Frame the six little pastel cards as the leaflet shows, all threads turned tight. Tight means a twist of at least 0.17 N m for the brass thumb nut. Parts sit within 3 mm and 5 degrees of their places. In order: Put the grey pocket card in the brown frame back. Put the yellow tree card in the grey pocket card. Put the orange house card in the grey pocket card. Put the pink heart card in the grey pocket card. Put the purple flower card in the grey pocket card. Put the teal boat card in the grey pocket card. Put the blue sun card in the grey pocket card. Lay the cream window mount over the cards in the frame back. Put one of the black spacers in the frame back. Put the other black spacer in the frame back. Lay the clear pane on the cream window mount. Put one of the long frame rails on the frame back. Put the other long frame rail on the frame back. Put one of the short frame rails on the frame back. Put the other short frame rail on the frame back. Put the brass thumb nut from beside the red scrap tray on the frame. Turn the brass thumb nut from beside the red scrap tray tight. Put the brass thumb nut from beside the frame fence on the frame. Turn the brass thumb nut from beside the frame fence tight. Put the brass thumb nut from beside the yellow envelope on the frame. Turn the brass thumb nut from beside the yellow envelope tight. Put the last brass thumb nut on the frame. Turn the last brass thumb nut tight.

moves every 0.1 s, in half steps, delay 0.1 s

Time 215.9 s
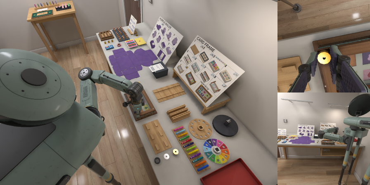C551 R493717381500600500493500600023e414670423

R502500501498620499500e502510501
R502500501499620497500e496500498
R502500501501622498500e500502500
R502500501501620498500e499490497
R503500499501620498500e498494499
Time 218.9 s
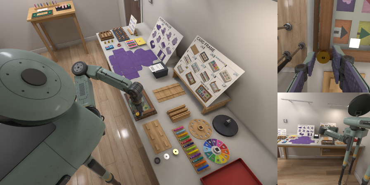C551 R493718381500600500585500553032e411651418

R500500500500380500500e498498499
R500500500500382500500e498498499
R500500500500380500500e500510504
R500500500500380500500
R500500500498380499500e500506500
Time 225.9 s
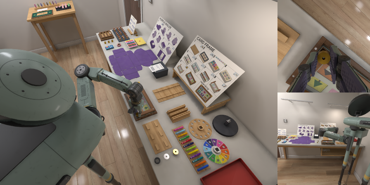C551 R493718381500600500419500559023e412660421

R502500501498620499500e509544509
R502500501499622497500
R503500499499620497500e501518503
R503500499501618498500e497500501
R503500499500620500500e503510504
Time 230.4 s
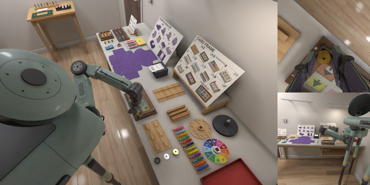C551 R493718381500600500407500537032e410649417

R500500500500394500486
R500500500500478500500
R500500500500566500500
R500500500500612500500
R500500500500622500500e506548516
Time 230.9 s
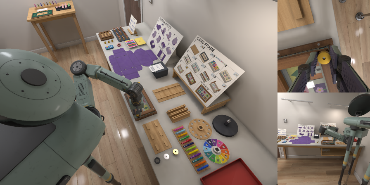C551 R493718381500600500400500496023e410651418

R500500500500622500500
R500500500500622500494
R502500501500622500500e512546512
R502500501500620500500
R502500501501622498500
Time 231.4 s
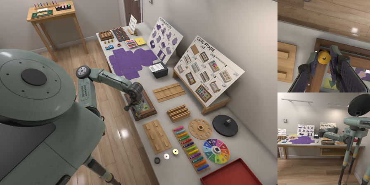C551 R493718381500600499452500587023e413664422

R502500501501620498500e508538506
R502500501500618500500e502500501
R502500501500620500500e500496500
R502500501499620497500e496502498
R503500499499620497500e499496497
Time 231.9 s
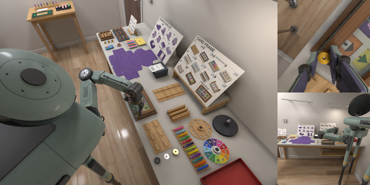C551 R493718381499600500557501582023e414670423

R503500499500620500500
R503500499500624500500e499498502
R503500499498622499500e498496499
R503500499499622497500e501502498
R503500499499622497500e496496498
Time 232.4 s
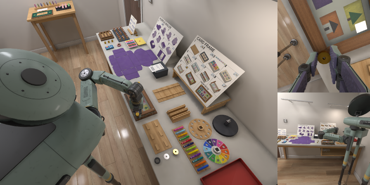C551 R493718381499600500599501487023e414670423

R503500499499622497500e501502498
R503500499498620499500e501494498
R501500498498622499500e500504500
R501500498499618497500e502518501
R501500498501614498500
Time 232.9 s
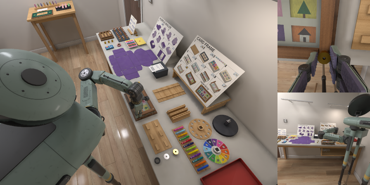C551 R493718381499600500533500406023e414670423

R501500498500576500500
hold
hold
hold
R500500500500458500510
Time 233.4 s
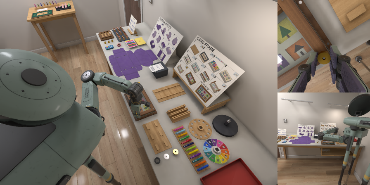C551 R493718381500600500479500402023e415675424

R500500500500416500509e493472497
R500500500498400499500e488460492
R500500500498400499500
R500500500500400500500
R500500500500396500500e493462492
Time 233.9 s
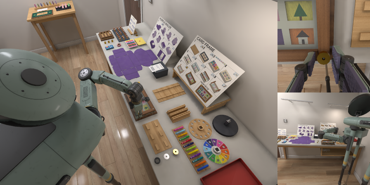C551 R493718381500600499544499410032e413669423

R498500499500396500500
R498498499500406500478e492460489
R500498500500454500500
R502500501500504500500
R502500501498530499500
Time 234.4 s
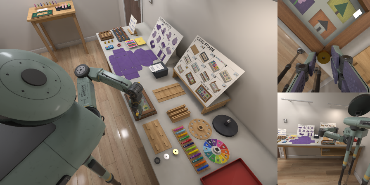C551 R493718381500600500594500467025e412660421

R502500501500536500500
R502500501500536500500
R502500501500536500500e500512504
R502500501501536498500
R502500501501538498500
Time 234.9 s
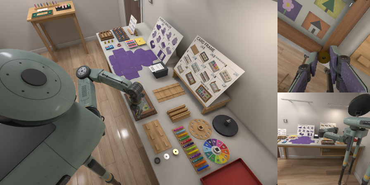C551 R493718381499600499581500442023e412664422

R503500499500538500500
R503500499500536500500
R503500499498528499500e499508502
R503500499499520497500
R503500499501514498500
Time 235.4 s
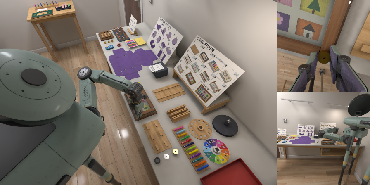C551 R493718381499600500561500421023e413667422

R503500499500514500500
R503500499500514500500
R503500499498514499500
R501500498499514497500
R501500498501514498500
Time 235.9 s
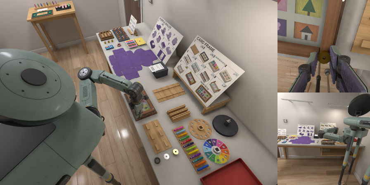C551 R493718381499600500552500415023e413668423

R501500498500514500500
R503500499500514500500
R501500498498512499500
R501500498498514499500
R501500498500524500500
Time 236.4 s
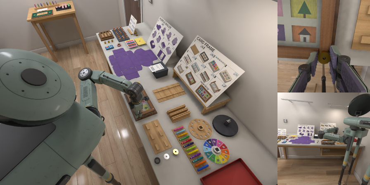C551 R493718381500600500543500410023e413669423

R501500498500532500500e504508502
R501500498500536500500
R501500498498536499500
R501500498500536500500
R500500500500536500500e502508501
